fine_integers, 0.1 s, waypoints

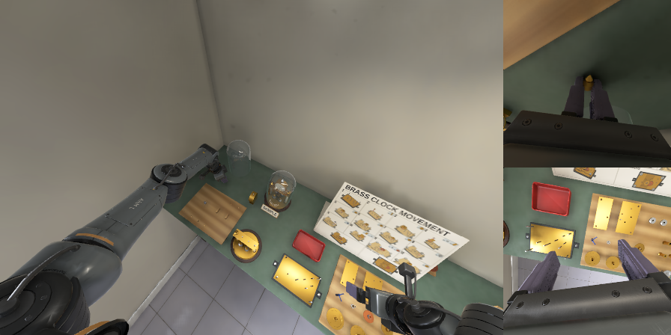R 404 -248 261, 24 9 -97, 35 -94 0, 94. L 585 470 16, 19 -14 -97, 60 80 0, 15. Base. Camera 221 40 880, 49 32 -81, 55 -84 0
40440,-24817,26101,-30209,-5391,-3996,9400,58471,46976,1581,9221,27627,-1058,1517,0,0,0

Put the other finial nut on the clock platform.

40436,-24799,26099,-30206,-5393,-3995,9400,58138,46408,3134,9229,27628,-1034,27,3,1,2
